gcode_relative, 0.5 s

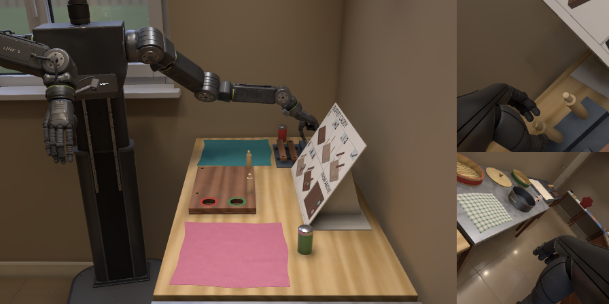R 571 13 328, 0 0 -100, 100 0 0, 81, tips 13 -10 103, 18 89 104, 3 90 105, -11 90 102, -24 88 86. L 21 803 89, 2 7 -100, -26 -96 -7, 26, tips 13 -20 104, 20 -59 105, 5 -59 105, -8 -34 55, -17 -33 50. Base. Camera 1558 217 700, -91 15 -38, 18 98 -2

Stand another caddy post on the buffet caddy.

T2 G91 G1 X0.0 Y-0.8 Z-12.8 A0.0 B0.0 C0.0 S16.1
T2 M100 (thumb) 0.1 -2.9 0.8
T2 M100 (index) -0.1 5.6 0.9
T2 M100 (middle) 0.0 6.0 1.1
T2 M100 (ring) 0.0 0.0 1.8
T2 M100 (little) -0.4 -0.2 -0.2
